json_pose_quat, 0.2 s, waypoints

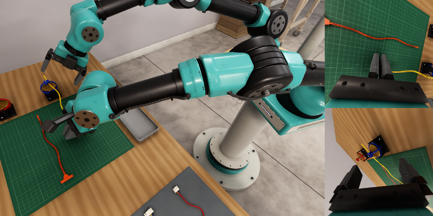R 941 -101 946, 64 6 -77, -77 9 -63, 94. L 925 108 878, 58 0 -82, 38 -89 27, 6. Camera 776 469 1351, -24 -62 -75, -95 29 6
{"right": {"position": [0.941, -0.101, 0.946], "rotation": [0.271, -0.640, 0.688, -0.206], "gripper": 0.094}, "left": {"position": [0.925, 0.108, 0.878], "rotation": [0.074, 0.925, 0.227, 0.295], "gripper": 0.006}}

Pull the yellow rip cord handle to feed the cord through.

{"right": {"position": [0.941, -0.101, 0.947], "rotation": [0.270, -0.642, 0.687, -0.207]}, "left": {"position": [0.926, 0.108, 0.878], "gripper": 0.015}}
